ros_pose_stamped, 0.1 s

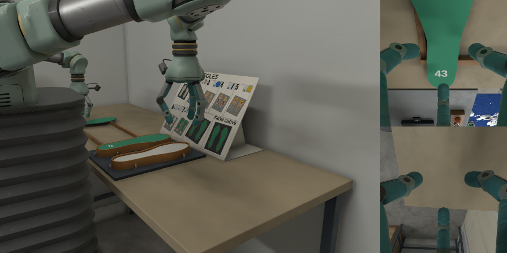R 419 -217 1000, 0 0 -100, 93 -36 0, 60, tips 0 -38 146, 33 19 146, -33 19 147. L 336 615 865, -3 0 -100, 56 -83 -2, 69, tips 0 43 147, 37 -21 147, -37 -22 146. Base. Camera 42 -866 1176, 50 83 -26, 86 -52 -1
right_pose: {position: {x: 0.4194, y: -0.2169, z: 0.9998}, orientation: {x: -0.824, y: -0.567, z: 0.000, w: 0.000}}
right_gripper: {position: 0.0601}
right_thumb: {thumb_x: 0.0000, thumb_y: -0.0380, thumb_z: 0.1464}
right_index: {index_x: 0.0331, index_y: 0.0189, index_z: 0.1464}
right_middle: {middle_x: -0.0329, middle_y: 0.0192, middle_z: 0.1467}
left_pose: {position: {x: 0.3355, y: 0.6150, z: 0.8653}, orientation: {x: -0.955, y: -0.296, z: 0.016, w: 0.003}}
left_gripper: {position: 0.0695}
left_thumb: {thumb_x: 0.0000, thumb_y: 0.0430, thumb_z: 0.1467}
left_index: {index_x: 0.0365, index_y: -0.0213, index_z: 0.1470}
left_middle: {middle_x: -0.0371, middle_y: -0.0216, middle_z: 0.1464}
base: {forward: 0.0000, left: 0.0000, turn_left: 0.000}

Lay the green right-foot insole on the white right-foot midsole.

right_pose: {position: {x: 0.4197, y: -0.2173, z: 0.9997}, orientation: {x: -0.823, y: -0.567, z: 0.004, w: 0.000}}
right_gripper: {position: 0.0603}
right_thumb: {thumb_x: 0.0000, thumb_y: -0.0379, thumb_z: 0.1464}
right_index: {index_x: 0.0336, index_y: 0.0189, index_z: 0.1466}
right_middle: {middle_x: -0.0327, middle_y: 0.0192, middle_z: 0.1467}
left_pose: {position: {x: 0.3363, y: 0.6155, z: 0.8651}, orientation: {x: -0.955, y: -0.296, z: 0.016, w: 0.003}}
left_gripper: {position: 0.0698}
left_thumb: {thumb_x: 0.0000, thumb_y: 0.0432, thumb_z: 0.1468}
left_index: {index_x: 0.0368, index_y: -0.0216, index_z: 0.1471}
left_middle: {middle_x: -0.0371, middle_y: -0.0220, middle_z: 0.1464}
base: {forward: 0.0001, left: 0.0000, turn_left: 0.000}
